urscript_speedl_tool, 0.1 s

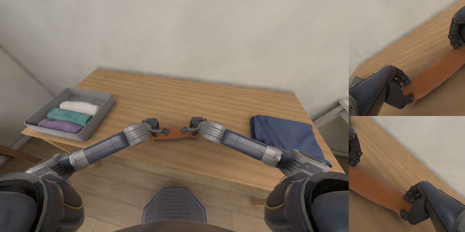R 103 562 339, -9 99 6, -6 -7 100, 26, tips 15 27 124, 21 68 126, 4 67 125, -13 67 122, -27 70 109. L -101 562 331, 9 99 6, -4 7 -100, 26, tips 15 -27 124, 21 -67 125, 4 -68 125, -13 -68 122, -28 -70 109. Base. Head 0 52. Camera 1425, 0 79 62, 100 0 0

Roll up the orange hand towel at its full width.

speedl(in_tool([0.001, 0.039, -0.032, 0.16, 0.01, 0.02]), a=5) # right
rq_move(181) # right
set_thumb([0.000, 0.000, 0.000]) # right
set_index([0.000, 0.000, 0.000]) # right
set_middle([0.000, 0.000, 0.000]) # right
set_ring([0.000, 0.000, 0.000]) # right
set_little([0.000, 0.000, 0.000]) # right
speedl(in_tool([0.002, -0.038, -0.030, -0.13, 0.00, -0.01]), a=5) # left
rq_move(183) # left
set_thumb([0.000, 0.000, 0.000]) # left
set_index([0.000, 0.000, 0.000]) # left
set_middle([0.000, 0.000, 0.000]) # left
set_ring([0.000, -0.011, 0.000]) # left
set_little([0.000, 0.000, 0.000]) # left
set_base([0.000, 0.000, 0.00])
set_head([0.00, 0.00])
